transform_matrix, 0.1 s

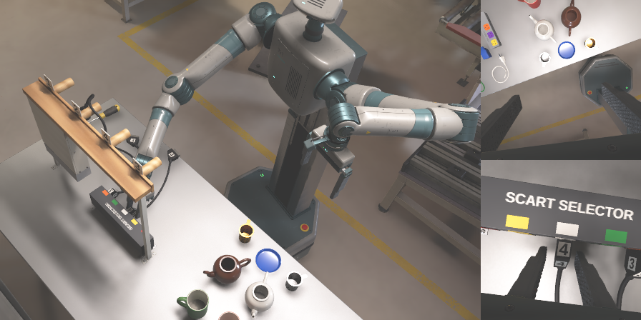R 778 -32 57, 25 6 -97, 21 -98 0, 45. L 376 455 621, 0 0 -100, 0 -100 0, 128. Base. Camera 1119 924 1773, -40 -44 -80, -82 56 10
right matrix: 0.945 0.206 0.254 0.778 0.198 -0.979 0.058 -0.032 0.260 -0.004 -0.966 0.057; gripper: 0.045
left matrix: 1.000 0.001 0.000 0.376 0.001 -1.000 -0.002 0.455 0.000 0.002 -1.000 0.621; gripper: 0.128
base: 0.000 0.000 0.000

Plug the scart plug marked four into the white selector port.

right matrix: 0.945 0.205 0.254 0.758 0.197 -0.979 0.057 -0.037 0.260 -0.004 -0.966 0.073
left matrix: 1.000 0.001 -0.002 0.377 0.001 -1.000 -0.002 0.455 -0.002 0.002 -1.000 0.621
